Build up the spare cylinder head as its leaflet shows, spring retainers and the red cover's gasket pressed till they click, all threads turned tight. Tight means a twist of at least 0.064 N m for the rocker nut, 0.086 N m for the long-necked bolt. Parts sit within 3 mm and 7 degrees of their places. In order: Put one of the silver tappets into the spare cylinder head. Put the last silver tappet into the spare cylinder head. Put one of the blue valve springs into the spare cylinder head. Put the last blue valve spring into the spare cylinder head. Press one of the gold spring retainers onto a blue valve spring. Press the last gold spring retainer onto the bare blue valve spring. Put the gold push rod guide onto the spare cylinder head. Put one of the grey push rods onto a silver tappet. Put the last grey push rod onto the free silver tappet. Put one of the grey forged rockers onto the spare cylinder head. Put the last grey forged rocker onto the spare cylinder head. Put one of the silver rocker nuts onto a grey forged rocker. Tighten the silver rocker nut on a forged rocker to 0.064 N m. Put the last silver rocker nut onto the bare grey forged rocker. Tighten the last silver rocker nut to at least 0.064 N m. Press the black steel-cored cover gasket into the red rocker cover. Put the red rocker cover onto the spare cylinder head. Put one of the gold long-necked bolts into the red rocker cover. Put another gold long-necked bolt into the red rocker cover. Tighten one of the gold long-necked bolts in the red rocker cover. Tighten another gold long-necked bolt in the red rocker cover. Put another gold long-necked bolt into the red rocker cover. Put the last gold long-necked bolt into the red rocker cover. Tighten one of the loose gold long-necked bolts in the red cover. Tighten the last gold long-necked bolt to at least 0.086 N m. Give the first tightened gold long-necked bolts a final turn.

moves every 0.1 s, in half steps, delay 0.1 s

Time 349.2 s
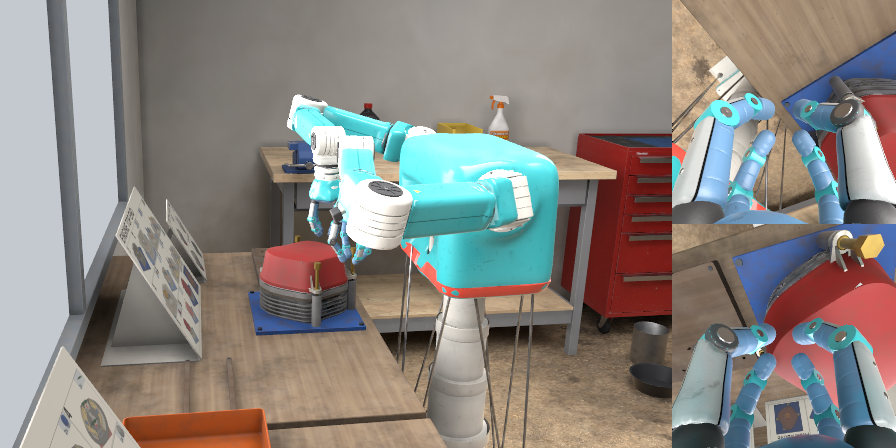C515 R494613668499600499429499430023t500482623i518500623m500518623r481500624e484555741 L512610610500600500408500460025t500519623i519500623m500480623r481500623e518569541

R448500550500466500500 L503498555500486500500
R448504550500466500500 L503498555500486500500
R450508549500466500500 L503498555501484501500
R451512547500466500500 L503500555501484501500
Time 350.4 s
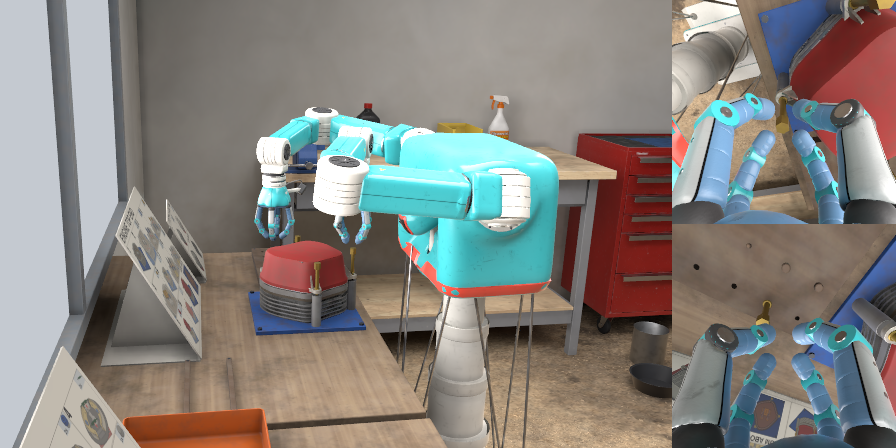C515 R462627699500600500496500400023t500482623i518500623m500518623r481500624e492566764 L513611647500600500427500431025t500519623i519500623m500480623r481500623e505566577

R493508510500492500500
hold
hold
hold
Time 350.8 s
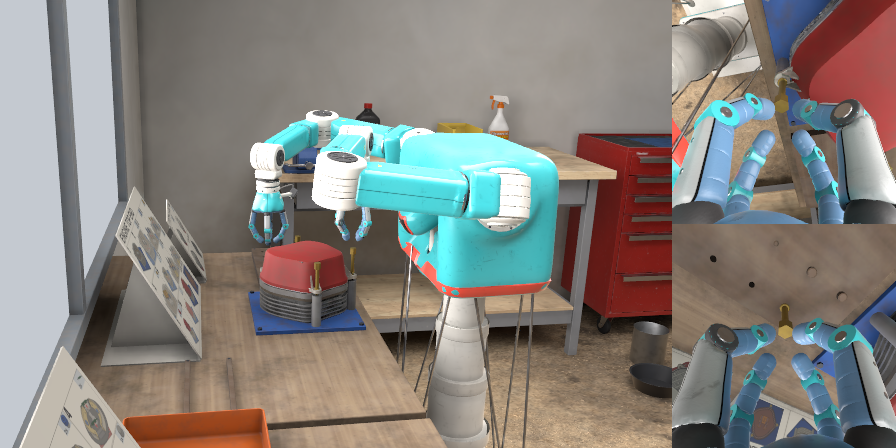C515 R460630701500600500502500400023t500482623i518500623m500518623r481500624e493567765 L513611650500600500429500429025t500519623i519500623m500480623r481500623e505565579

hold
hold
L501496499
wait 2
R501518499500512500500
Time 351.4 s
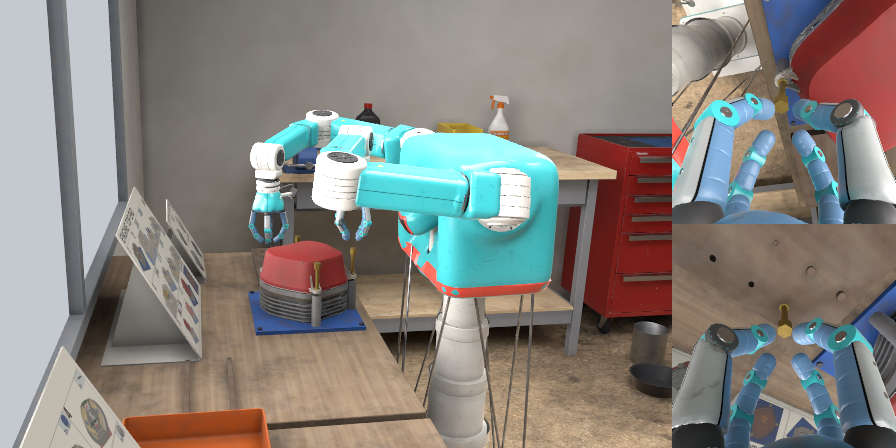C515 R460630701500600500502500400023t500482623i518500623m500518623r481500624e493567765 L513611650500600500429500429025t500519623i519500623m500480623r481500623e505565579

R501536496500520500500
R501538499500514500500
R500528500
R503514500
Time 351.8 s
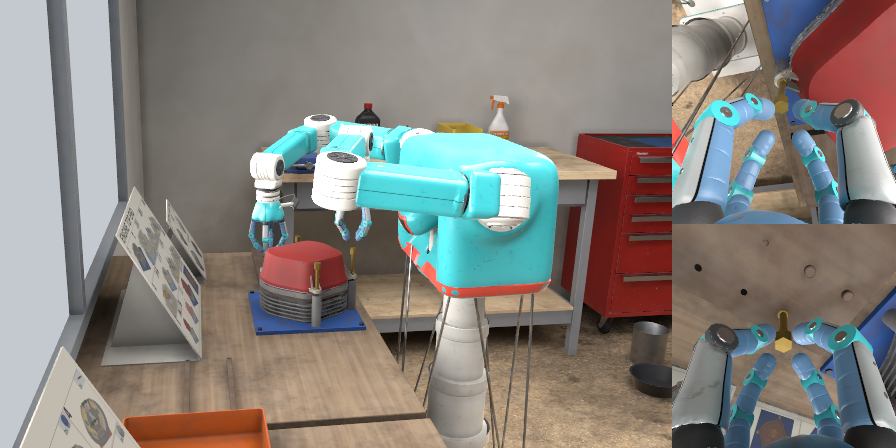C515 R460637701500600500492500400023t500482623i518500623m500518623r481500624e492571764 L513611650500600500429500429025t500519623i519500623m500480623r481500623e505565579

hold
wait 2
Rt500505500i495500500m500494500r506500500
hold
Rt500505500m500494500r506500500
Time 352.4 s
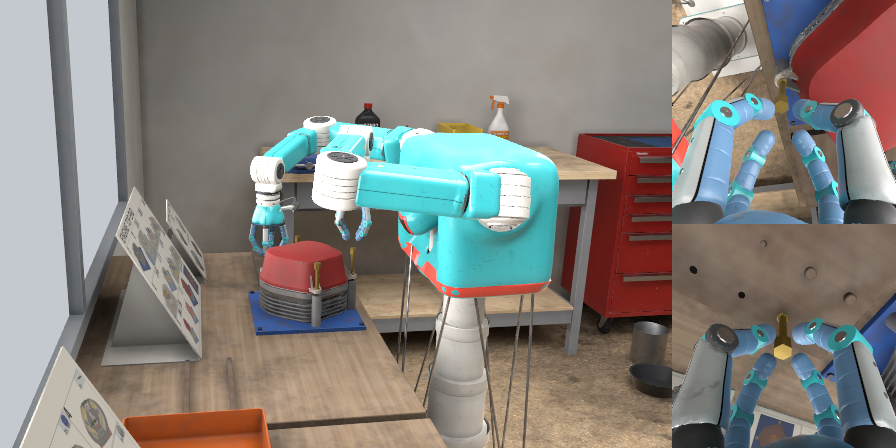C515 R460638701500600500492500400018t500484623i517500623m500516624r484500624e492571764 L513611650500600500429500429025t500519623i519500623m500480623r481500623e505565579

Rt500505500i495500500m500494499r506500499
Rt500505500i495500500m500494499r506500499
Rt500500499i495500500m500499499r502500499
Rt500506496i491500495m500490495r510500495
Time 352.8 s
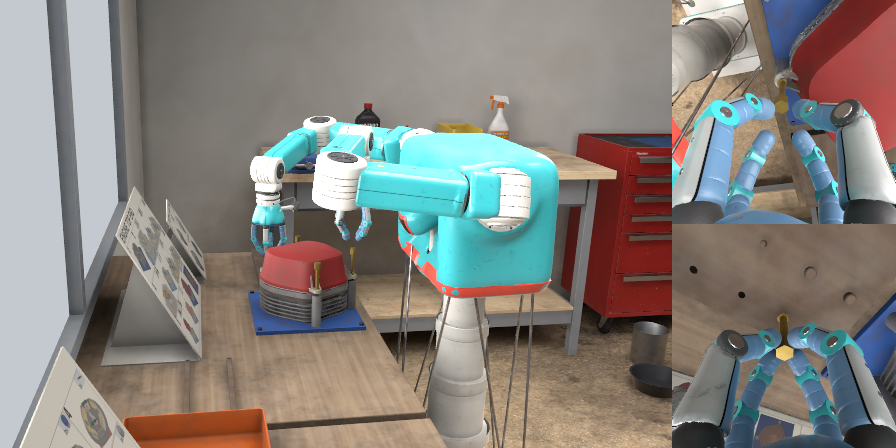C515 R460638701500600500492500400010t500488624i513500624m500512624r488500624e492571764 L513611650500600500429500429025t500519623i519500623m500480623r481500623e505565579

Rt500513492i483500489m500481488r518500488
Rt500518490i477500484m500475483r525500483
hold
R500486500t500516490 L501504501500496500500
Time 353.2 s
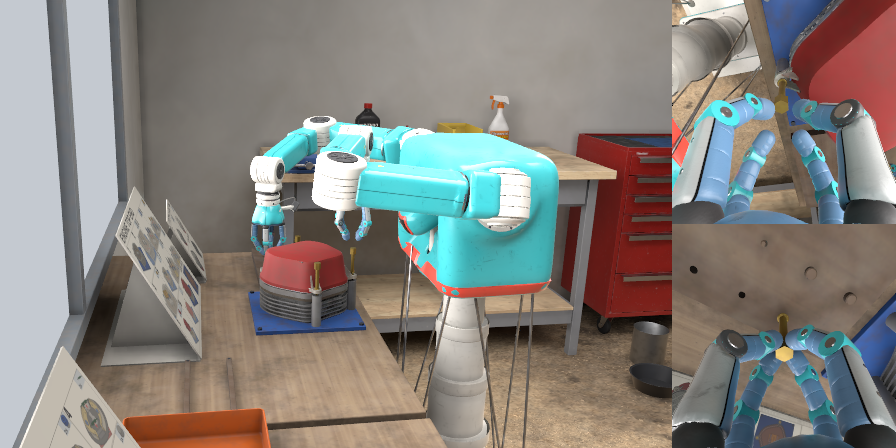C515 R460638701500600500492500400008t500489623i511500623m500511623r490500623e492571764 L513611650500600500429500429025t500519623i519500623m500480623r481500623e505565579

R500466500 L504516501501492501500
R500454500500494500500 L504524501501492501500
R503458497500480500500e501476499 L503524500501492501500
R503466492500468500500 L503522500501494501500
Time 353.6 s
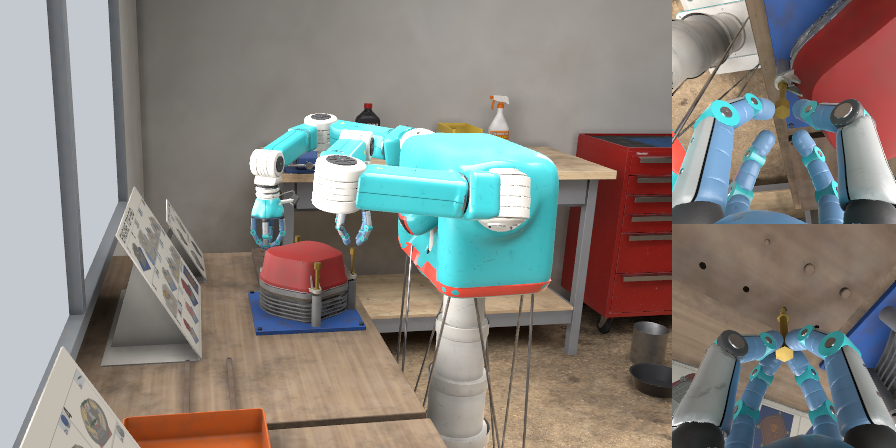C515 R460631700500600500496500400008t500490623i511500623m500511623r490500623e492567764 L514615651500600501433500426025t500519623i519500623m500480623r481500623e505568579

R503472486500464500500 L503520500
R502478479500462500500 L501512501
R503480472500462500500 L501504501
R503482469500462500500
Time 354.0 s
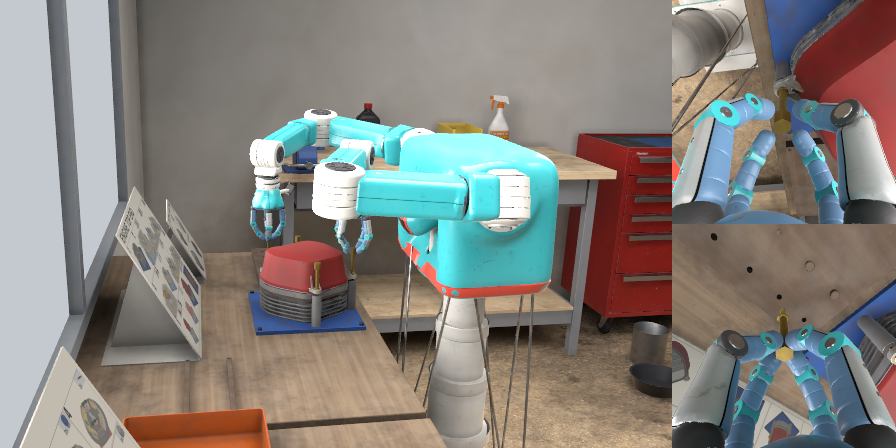C515 R460626697500600500524500403008t500490623i511500623m500511623r490500623e490566761 L514619651499600501435500424025t500519623i519500623m500480623r481500623e505570578

R503482469499464501500
R503484469499464501500
R502484470500462500500
R502482470500462500500
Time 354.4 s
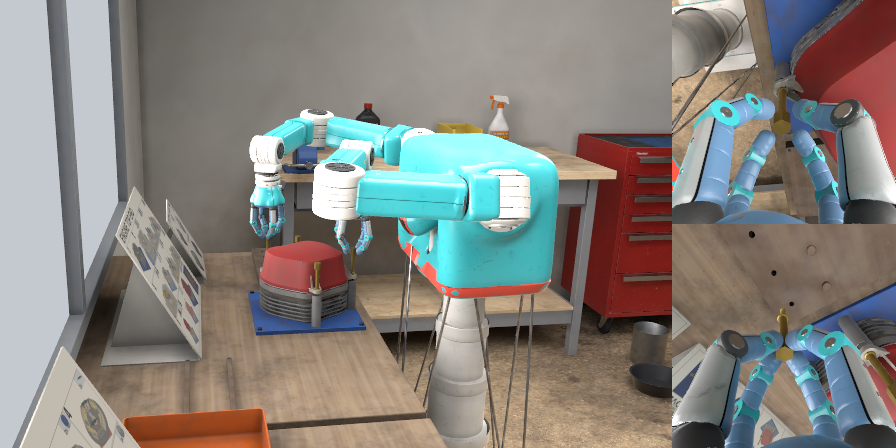C515 R460623690500600500550500413008t500490623i511500623m500511623r490500623e488566755 L514619651499600501435500424025t500519623i519500623m500480623r481500623e505570578

R502482468500464500500
R503482469500464500500e489490472
R503482469500462500500
R503484469500462500500
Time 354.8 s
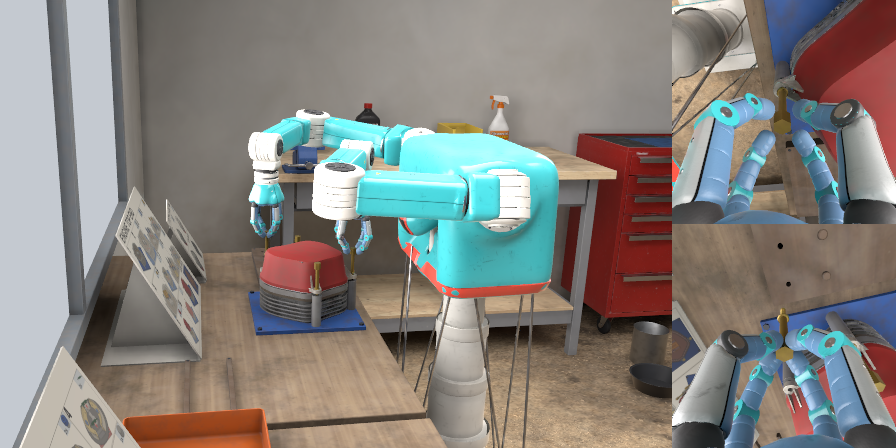C515 R460620683500600500572500431008t500490623i511500623m500511623r490500623e485564749 L514619651499600501435500424025t500519623i519500623m500480623r481500623e505570578

R503484469499464499500
R502482470497464500500
R502482470499462501500
R503482469500462500500
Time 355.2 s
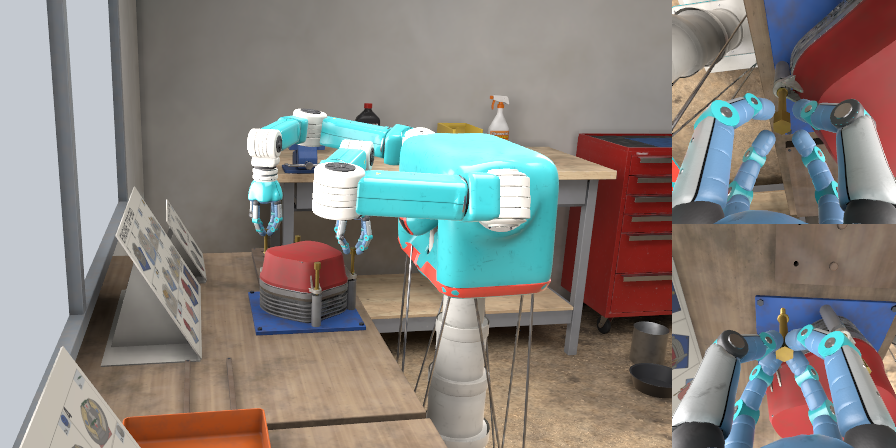C515 R460617676500600500589500454008t500490623i511500623m500511623r490500623e483564744 L514619651499600501435500424025t500519623i519500623m500480623r481500623e505570578

R503482469500464500500
R503484469500464500500
R503484469500462500500
R505482470500462500500
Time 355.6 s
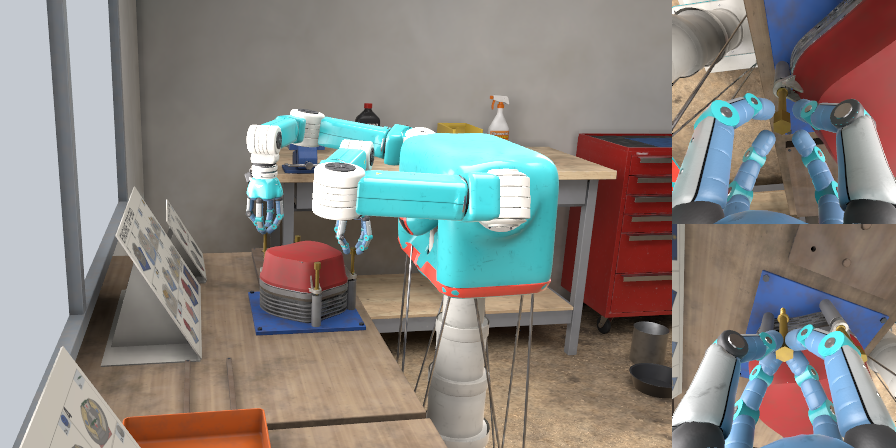C515 R461613669500600500598500481008t500490623i511500623m500511623r490500623e482563737 L514619651499600501435500424025t500519623i519500623m500480623r481500623e505570578

R502482470499464501500e496492473
R502482470499464501500e498486472
R503482469500462500500
R505484470500462500500
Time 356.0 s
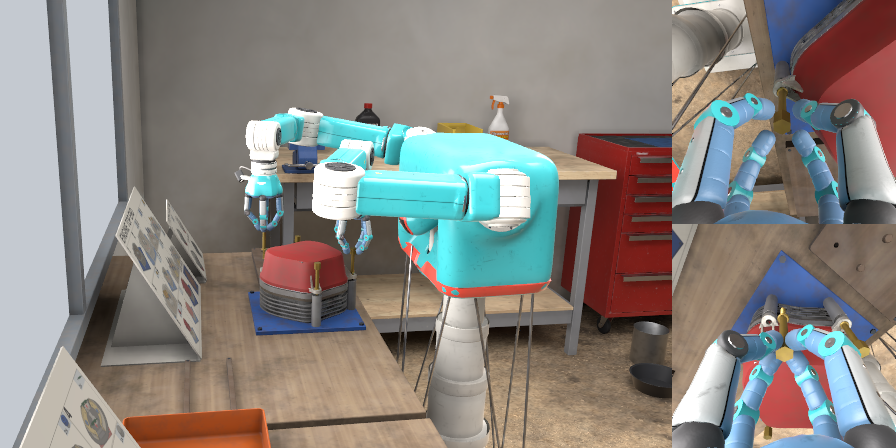C515 R461610662500600500599500510007t500490623i511500623m500511623r490500623e481561730 L514619651499600501435500424025t500519623i519500623m500480623r481500623e505570579

R503484472500464500500i478500484m499476484r523500485
R503494477500466500500
R503508483500468500500
R502512493500478500500
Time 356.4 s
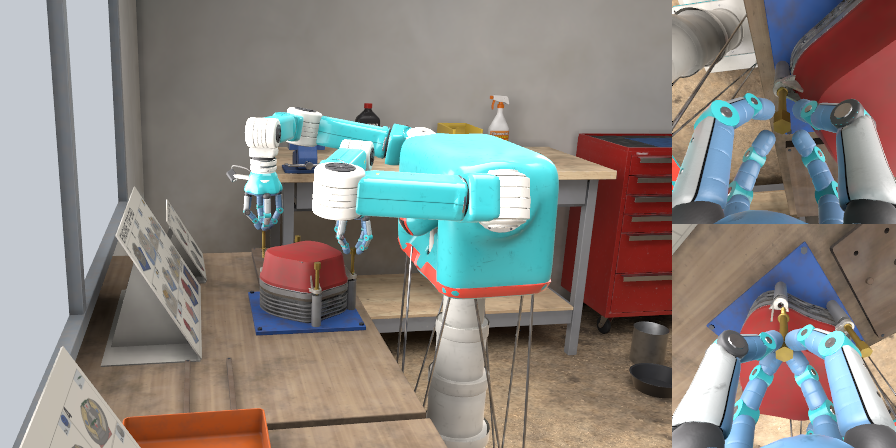C515 R461609657500600500593500537007t500490623i511500622m500511623r490500623e480562725 L514619651499600501435500424025t500519623i519500623m500480623r481500623e505570579

hold
hold
hold
R503500500497500500500
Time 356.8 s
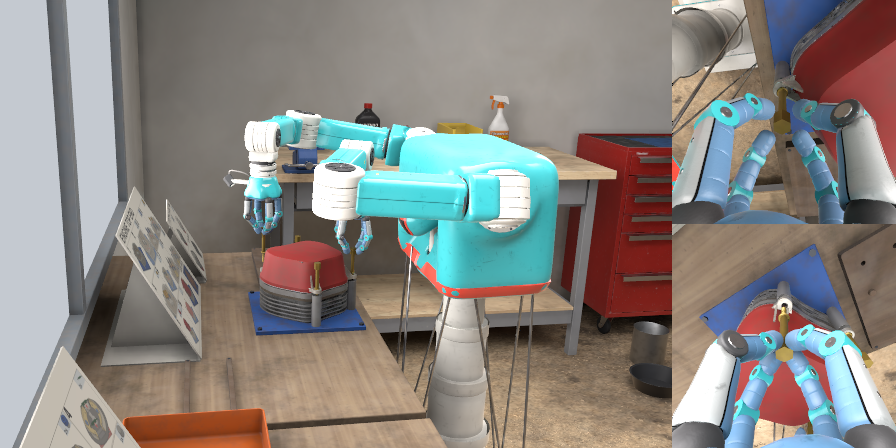C515 R461610656500600500590500543007t500490623i511500622m500511623r490500623e480562725 L514619651499600501435500424025t500519623i519500623m500480623r481500623e505570578

R504504501
R504506504497500500500
R504506504i478501485m499476485
R504506501499500499500m499476485
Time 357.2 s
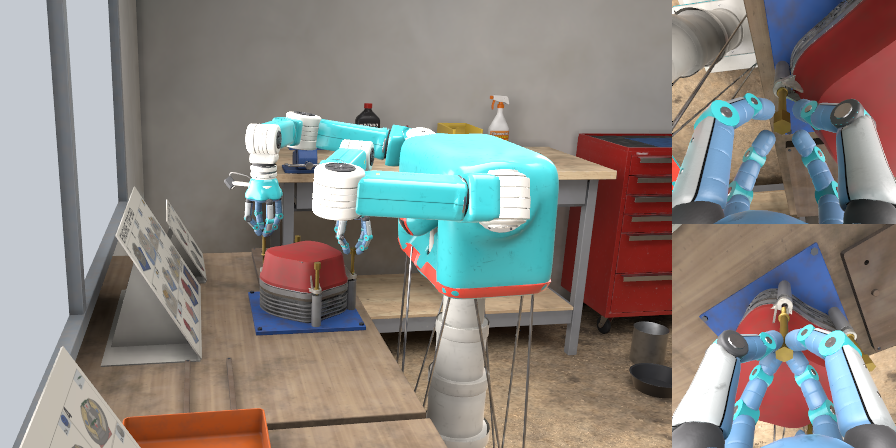C515 R462612656500600498590501543007t500490623i511500622m500511623r490500623e480564727 L514619651499600501435500424025t500519623i519500623m500480623r481500623e505570578

R503506500499500499500m499476485
R503506500m499476484
R501508501m499476484
R501508501i478501485m499476484r523501485
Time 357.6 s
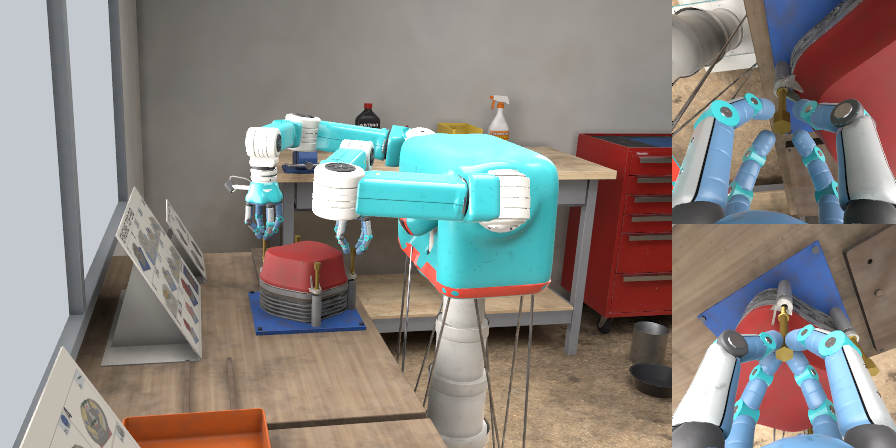C515 R462614657501600498590500543007t500490623i511500622m500511623r490500623e480565727 L514619651499600501435500424025t500519623i519500623m500480623r481500623e505570578

R503506500i478501485m499476484r523501485
R503506500i478501485m499476484r523501485
R500508500i478501485m499476484r523501485
R500508500i478501485m499476484r523501485
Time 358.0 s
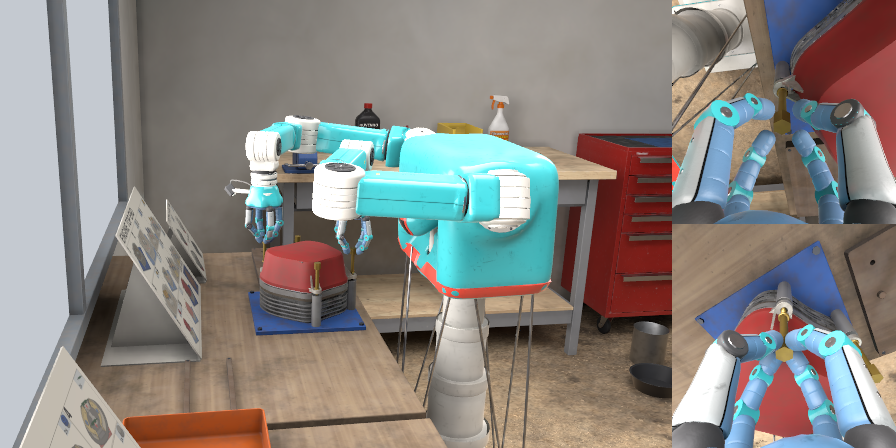C515 R462617657501600498590500543007t500490623i511500622m500511623r490500623e480566727 L514619651499600501435500424025t500519623i519500623m500480623r481500623e505570578

R501508501i478501485m499476484r523501485
R501508501i478501485m498476484r523501485
R501506501i478501485m498476484r523501485
R503506500i478501485m498476484r523501485
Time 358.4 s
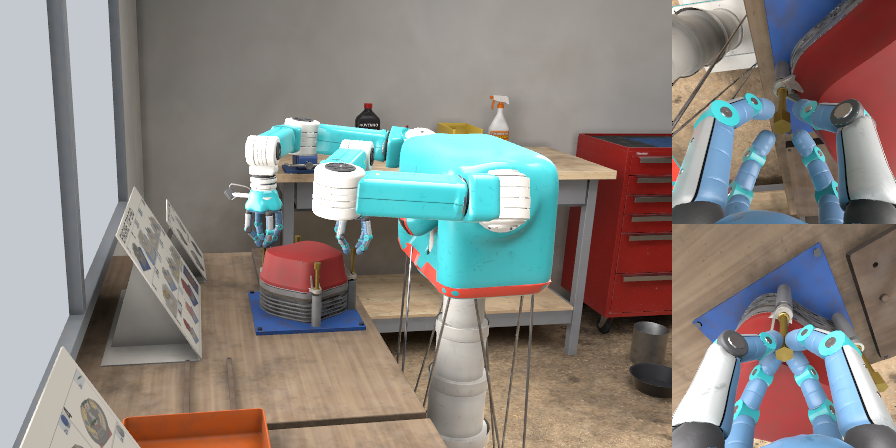C515 R461619657501600498590500543007t500490623i511500622m500511623r490500623e480568727 L514619651499600501435500424025t500519623i519500623m500480623r481500623e505570578

R501508499m498476484r523501485
R501506501i478501485m498476484
R501496501m498476485r523501485
Rm498477485r523501485
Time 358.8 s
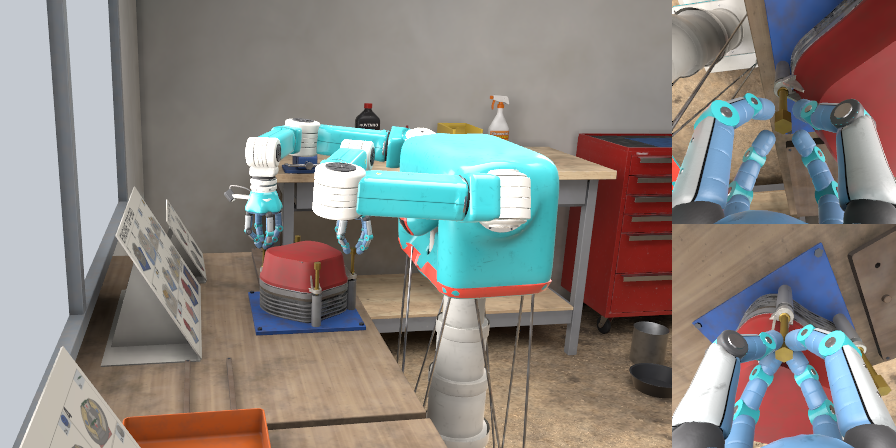C515 R461619657501600498590500543007t500489623i511500622m500510623r489500623e480568727 L514619651499600501435500424025t500519623i519500623m500480623r481500623e505570578

Ri478501485m498476484
Rm498476484r523501485
Rm498476484r523501485
Ri478501486m498476484r523501485
Rt499514491i480501487m498478485r522501486 Lt500495500i496500500m500506500r505500500
R503498500500504500500t499513492i481501488m498479486r520501487 L501498501500504500500
R501498501500506500500t499513493i482501489m498480487r520501488 L501498501500506500500t500495500i495500500m500506500r505500500
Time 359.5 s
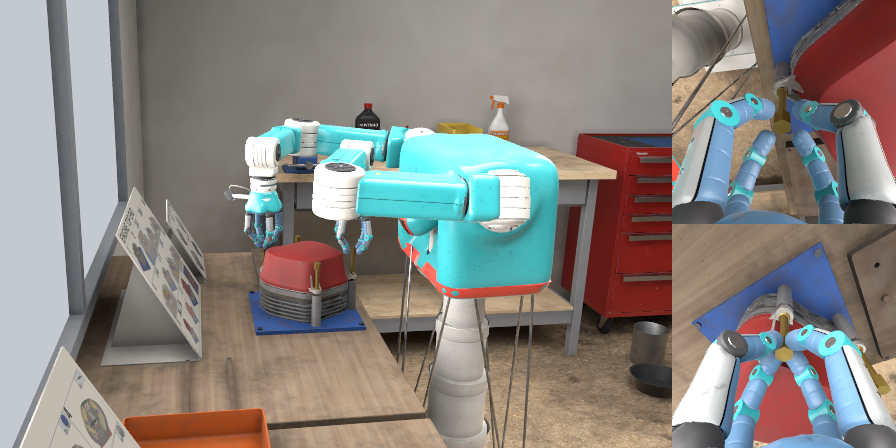C515 R461619657501600498590500543008t500489623i511500622m500510623r489500623e480568727 L514619651499600501434500425021t500516623i518500623m500483624r483500623e505570579

R501498501500506500500i482501489m498481488r519501488 L503498500500508500500t500495500i495500500m500506499r505500500
R501498501500508500500t499512493i483501489m498481488r519501489 L503498500500508500500t500495500i495500500m500506499r505500500
R501498501500508500500t499512493i483501490m498481489r518501489 L501496501500506500500t500499500i495500500m500506500r505500500
R501498501500518500500t499512493i483501490m498482489r518501489 L501496501500518500500i500500499m500501500r505500500
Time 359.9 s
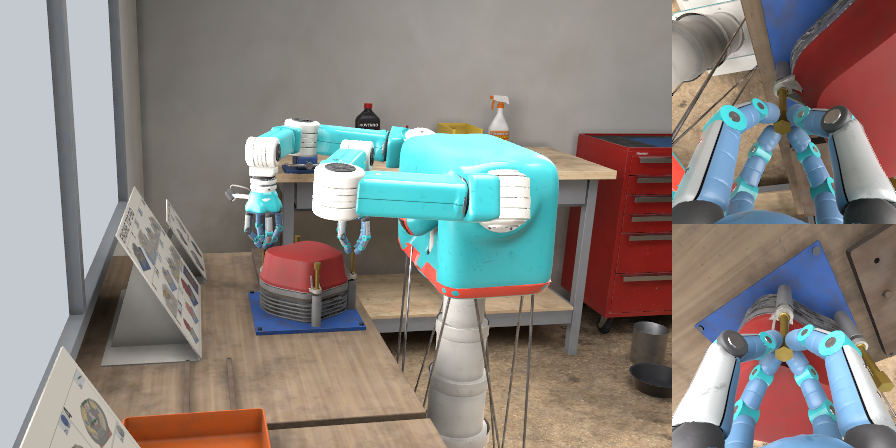C515 R461619657501600498593500538008t500489623i511500622m500511623r489500623e480568727 L514619651499600501430500428012t500512624i513500624m500487624r488500623e505570579

R501498501500544500500t499512493i483501490m498482489r518501489 L501498501499550501500t500496498i496500498m500504498r503500498
R501498501500570500500t499512493i484501490m498482489r518501489 L501500501499578501500t500490496i489500495m500511494r509500495
R501498501501586499500t499512493i484501490m498482489r518501489 L503498500500596500500t500488494i484500492m500515491r512500492
R501498501501594499500t499512493i484501490m498482489r518501489e500494500 L501498499500604500500
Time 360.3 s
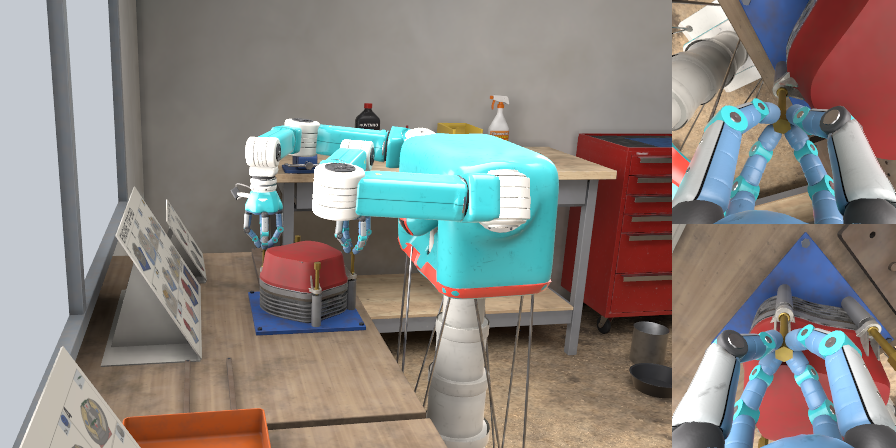C515 R461619657500600497600500499008t500489623i511500622m500511623r489500623e480568728 L514619651499600501406500465010t500511624i513500624m500488624r490500623e505571579

R501498501503598500500i484501490m497482489r518501489 L501498499499606501500r511500494
R501498501503598500500i484501490m497482489r518501489 L501496499499606501500t500489494i484500491m500517491r512500493
R501498501501598499500i484501490m497482489r518501489 L501496499499608501500t500488493i482500490m500518489r514500492
R501498501501598499500i484501490m497482489r518501489e501490501 L500498500499608501500t500487493i481500489m501520488r516500491
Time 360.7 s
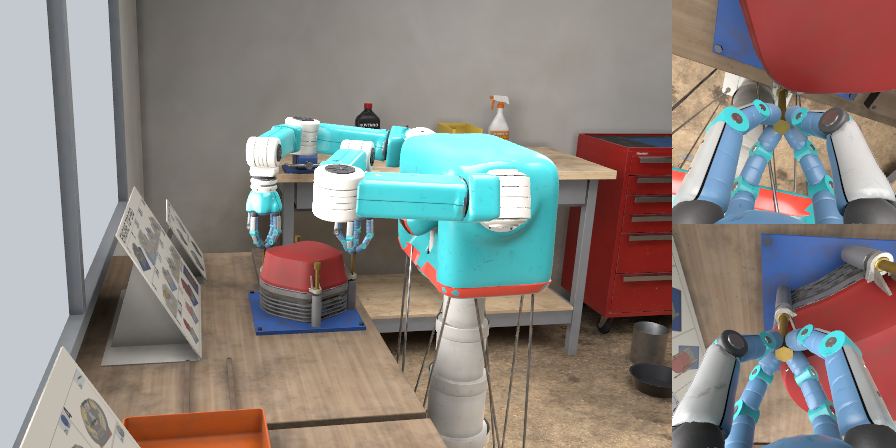C515 R461619657500600498574499432008t500489623i511500622m500511623r489500623e480567727 L514619651500600501410499543009t500511623i512500623m500488624r491500623e505571579

R501498501501596499500i484501490m497482489r518501489 L500498500500606500500
R501498501501596499500i484501490m497482489r518501489 L499496499500606500500
R501498501501598499500i484501490m497482489r518501489 L499496499500606500500
R501498501500598500500i484501490m497482489r518501489 L499496499500606503500
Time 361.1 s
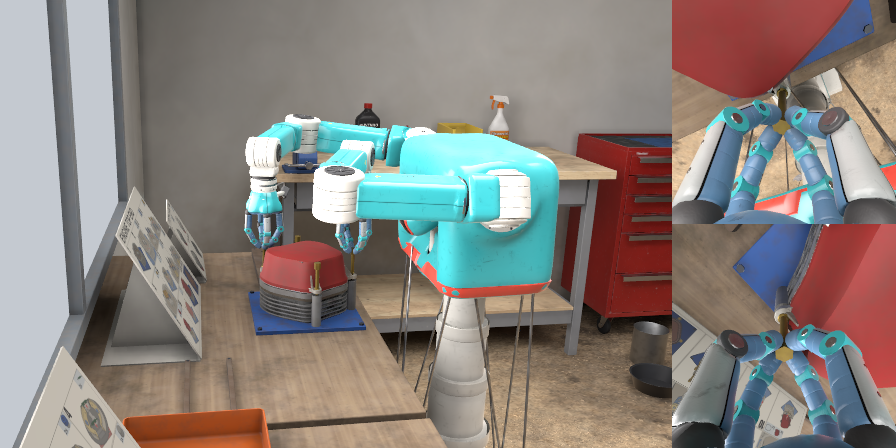C515 R461619657500600498509498400008t500489623i511500622m500511623r489500623e480566727 L514619651500600501469499595009t500511623i512500623m500489623r491500623e505572579

R503498503500598500500t499511494m497482489e501488501 L497496500500606503500
R503498503501598499500t499511494i484501490m497482489r518501489 L497496500500606500500
R501498501501596499500t499511494i484501490m497482489r518501489 L497496500500606500500
R503498503501596499500t499511494i484501490m497482489r518501489 L499498501499608501500
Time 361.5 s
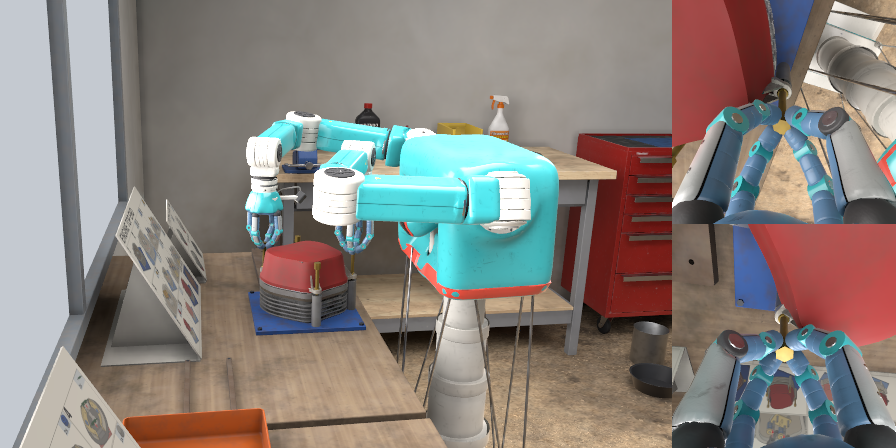C515 R461619657499600498440498420008t500489623i511500622m500511623r489500623e480564727 L514619650500600501547499588009t500511623i512500623m500489623r491500623e505573579

R503498503500598500500i484501490m497482489r518501489 L497498503500606503500
R503498503499598499500i484501490m497482489r518501489 L497496503500606500500m501519488
R503498503499598499500i484501490m497482489r518501489e501488501 L497496503500606500500m501519488
R503498503501598499500i484501490m497482489r518501489 L499498504499606501500m501519488
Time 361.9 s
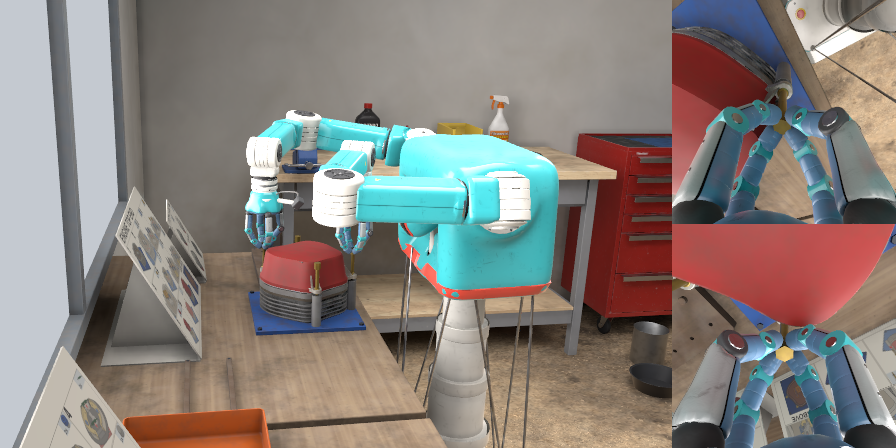C515 R461619657499600498402499482008t500489623i511500622m500511623r490500623e480562728 L514619650500600501596500526009t500511623i512500623m500489623r491500623e505573579

R501498501501596499500i483501490m497482489 L500496503500608503500m502519488
R501498501500596500500t499512493i483501490m497482489 L499496504500608500500m502519489r515500491
R503498503500598500500t499512493m497482489 L499498504500606500500m502519489
R503498503500598500500t499512493i484501490m497482489e501488499 L501496504501606501500m502519489
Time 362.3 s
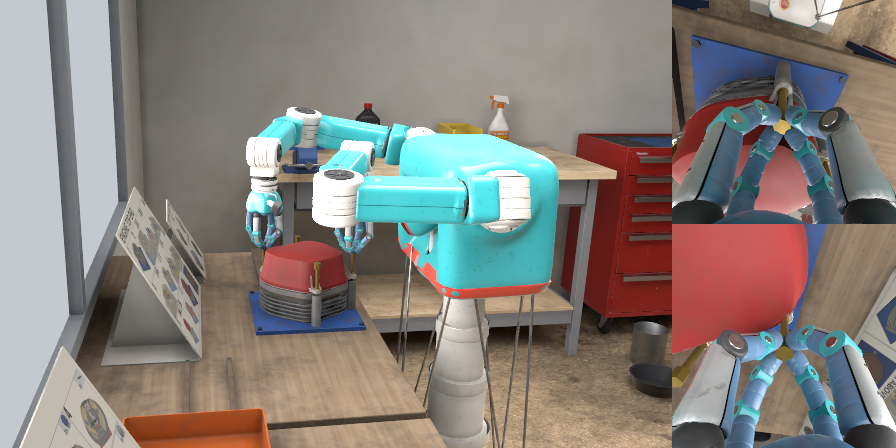C515 R462619657499600498415500553008t500489623i511500622m500511623r490500623e481561727 L514619650500600500585501448009t500511624i512500623m500489623r491500623e505573579

R501498501500598500500t499512493m497482489 L501496504500606500500m502519489
R501498501500596500500t499512493m497482489 L501498504499606501500m502519488
R501498501500596500500t499512493m497482489 L501498504499608501500m502519488
R501498501500582500500t499512493m497482489 L503496503500592500500t501487492m502519488e500508503
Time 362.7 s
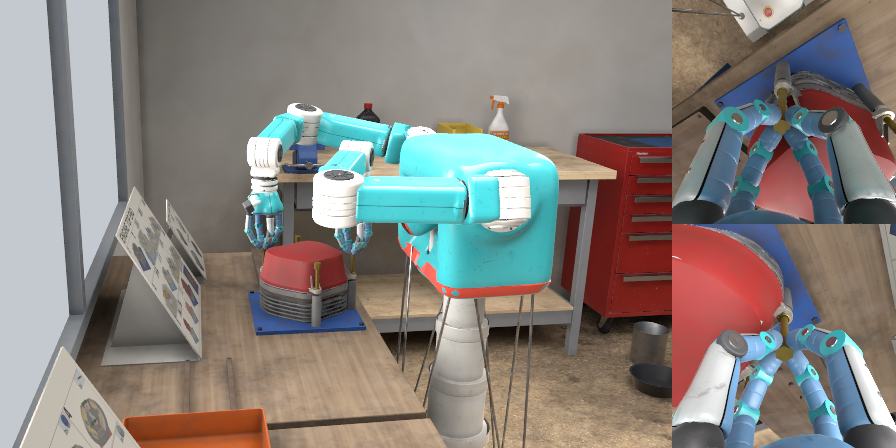C515 R462619657499600498472501596008t500489623i511500622m500510623r490500623e481559727 L513619650499600500522501402009t500511623i512500623m500489623r491500623e505573579

R501498501500546500500m497482490r517501490 L503496503500548500500t501487492m502519488
Rm497482490 L503496503500514500500m502519489
Rm497482490 Lt501487493m502519489
Rt499512493m497482489 Lt501487493m502519489
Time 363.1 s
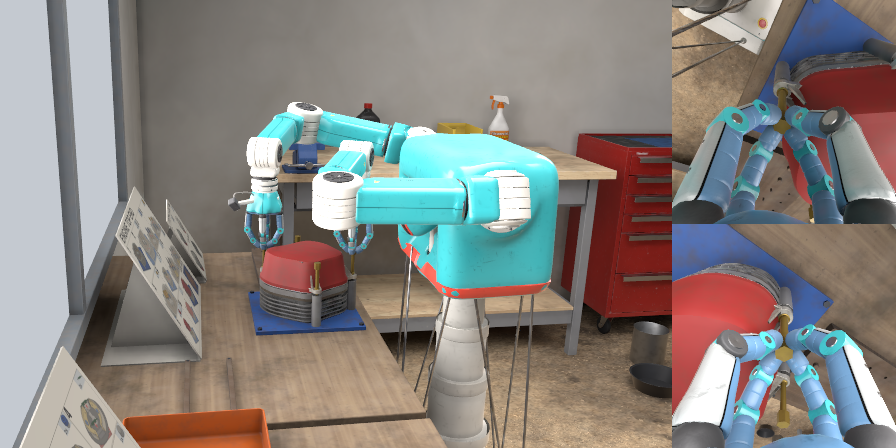C515 R462619656499600499501502600008t500489623i511500622m500511623r490500623e481558727 L513619650499600500490500401009t500511623i512500623m500489623r491500623e505574579

R501500501500498500500t500507496i490500495m498489494r511500494 L503496500501498501500t500492496i488500494m502512494r509500495
R501500501500496500500t500501499i498500499m500498499r502500499 L503496500501496501500t500499499i498500499m500502499r502500499
R501498501500480500500t500499500i501500500m500501500r499500500 L503498503500478500500t500501500i501500500m500499500r499500500
R501498501500442500500t500498500i502500500m500502500r498500500e500500500 L503498503500440500500t500502500i502500500m500498500r498500500
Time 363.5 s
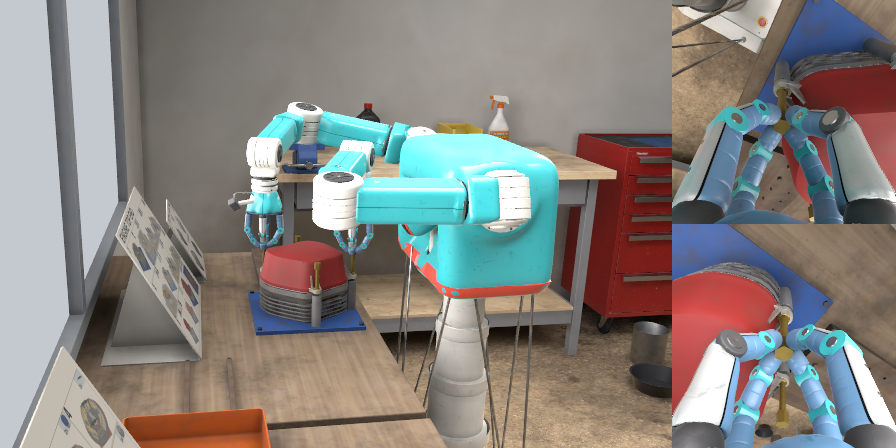C515 R462619657499600499498501600010t500488623i512500623m500511623r488500623e481559727 L513619650499600501493501400011t500512624i513500624m500488624r490500623e505574579

R501496501500410500500t500497500i503500500m500503500r497500500 L503498500501410499500t500503500i503500500m500497500r497500500
R503494500499396501500t500496500i505500500m500505500r495500500 L503498500501398499500t500505499i505500499m500494499r494500499
R503494500499392501500t500496500m500505500 L503498500500392500500r493500499
R503492500500390500500t500495500 L501496501500390500500i502500500m500497500r495500500
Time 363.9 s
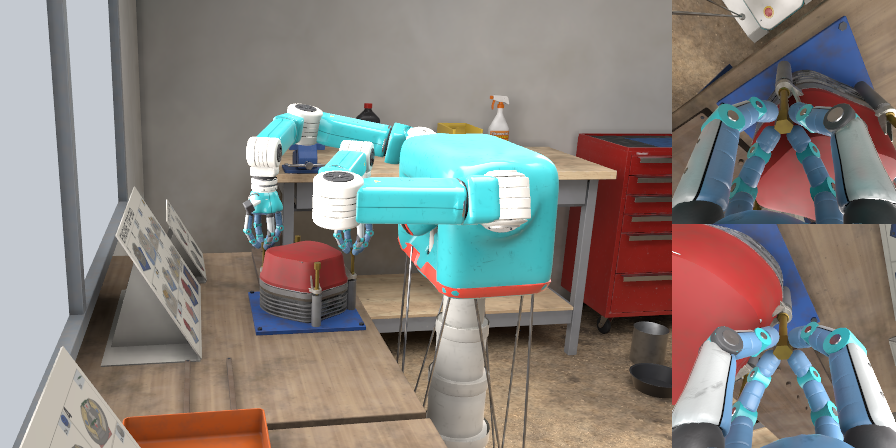C515 R461619657499600498436501577017t500485623i516500622m500515623r485500623e481560727 L514619651499600501557501418019t500517623i517500623m500484623r486500623e505574579

R503494500501390501500e500502500 L503496500500392500500
R501496499499392501500t500497501r499500500 L501498499501392501500
R501496499500392500500t500499501i500500501 L501498499501392501500
R501498501501392501500t500501501 L501498501501390499500
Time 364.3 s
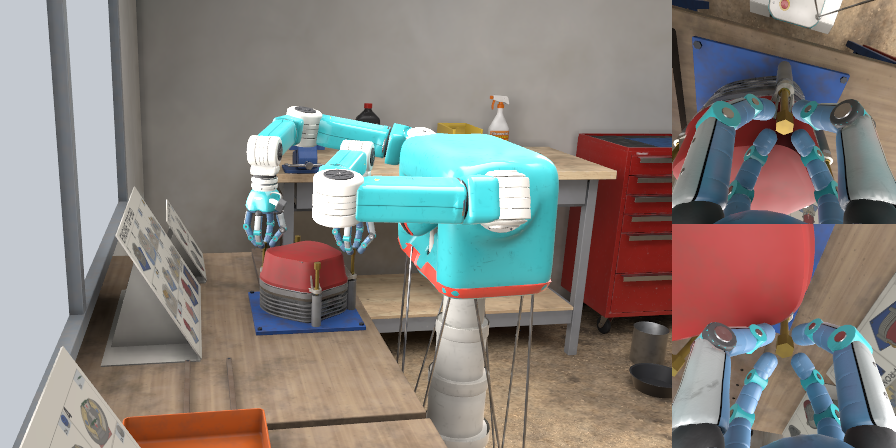C515 R461618657499600498400499506024t500480623i518500623m500518623r483500623e480562727 L514619650499600501599501486023t500518623i518500623m500482623r482500623e505573579

R503496500500392503500t500502500e500502503 L501498501501392499500
R503496500500392500500 L501498499500392500500
R503496500500390500500 L503496500500392500500e500504503
R501500501500390500500 L503496500501390501500
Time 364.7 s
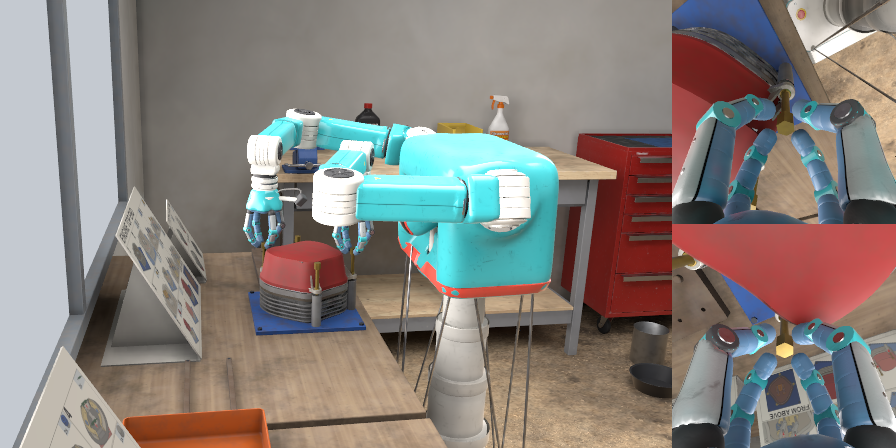C515 R462618657499600499428498431022t500482623i518500623m500518623r482500623e480563727 L514619650499600500578500563023t500518623i518500623m500482623r482500623e505573579

R500498500499392501500 L501498501501390501500
R501496499500392503500e500502500 L500498500501392499500
R503496500501392501500 L503498500501392499500
R503496500501392501500 L503496500500392500500
